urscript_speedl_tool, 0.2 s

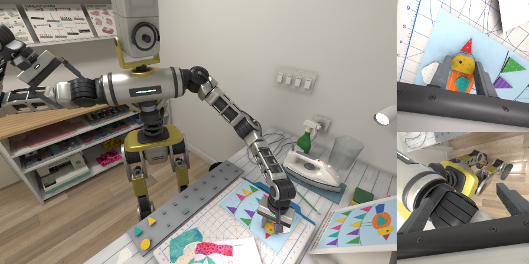R -431 225 605, 50 83 24, -54 52 -67, 110. L 257 695 404, 0 100 0, -86 0 52, 39. Base. Camera 1489, -1 54 84, 100 2 0

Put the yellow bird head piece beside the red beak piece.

speedl(in_tool([0.000, 0.000, 0.000, 0.00, 0.00, 0.00]), a=5) # right
rq_move(0) # right
speedl(in_tool([-0.002, 0.000, 0.003, 0.00, 0.00, 0.00]), a=5) # left
rq_move(142) # left
set_base([0.000, 0.000, 0.00])
